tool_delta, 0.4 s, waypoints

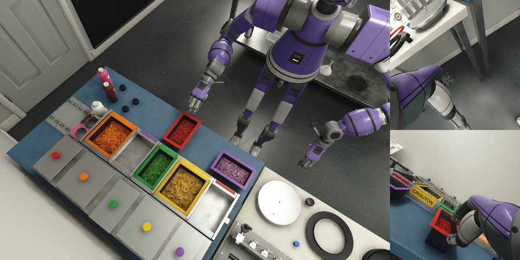R 30 943 579, -30 83 -47, -45 -56 -70, 30, tips 15 25 125, 23 70 125, 6 70 125, -10 40 66. L 626 1144 435, 12 97 22, 47 -25 85, 96, tips 15 12 123, 21 -106 124, 4 -106 125, -13 -107 122. Base. Camera 1894, 3 89 45, 100 -3 0

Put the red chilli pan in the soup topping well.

R499498524500500500500t500500500i500500500m500500500r500500500 L500500500 B500500500
